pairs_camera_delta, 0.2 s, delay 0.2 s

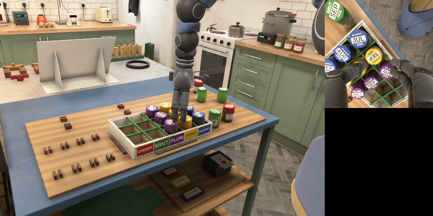R 66 18 913, -5 90 43, -17 42 -89, 63, tips 0 -44 177, 15 42 178, -15 42 178. Base. Camera 525, 5 -90 -43

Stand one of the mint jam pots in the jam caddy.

position x=+82 y=-21 z=+52 rotation rx=+0.2 ry=-3.9 rz=-1.8 grip=+1 thumb thumb_x=+0 thumb_y=-1 thumb_z=+0 index index_x=+0 index_y=+0 index_z=+0 middle middle_x=+0 middle_y=+1 middle_z=+0 | base forward=+0 left=+0 turn_left=+0.0
